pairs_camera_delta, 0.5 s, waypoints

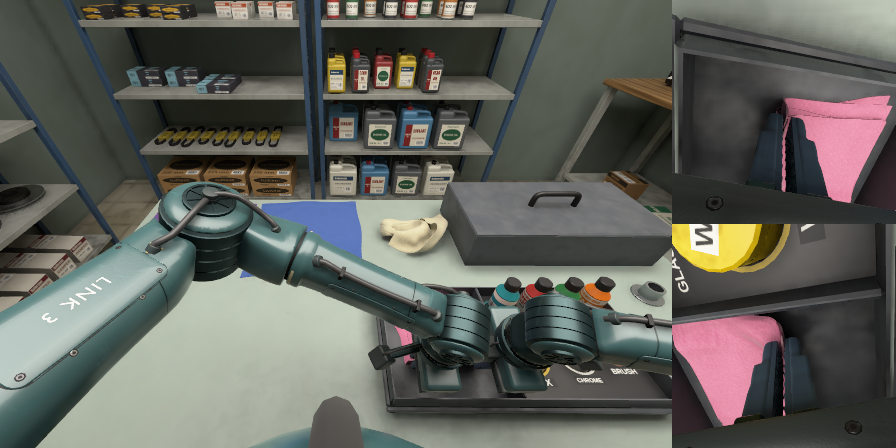R 253 237 501, 0 57 82, 0 82 -57, 4. L 142 236 501, 1 57 83, 1 -83 56, 5. Base. Head 0 40. Camera 545, 0 -77 -64

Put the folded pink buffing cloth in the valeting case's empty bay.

R: position x=+0 y=+19 z=-4 grip=-1 | L: position x=+0 y=+19 z=-5 rotation rx=+0.4 ry=-0.7 rz=+0.2 grip=-1 | base forward=+0 left=+0 turn_left=+0.0 | head pan=+0.0 tilt=+0.1
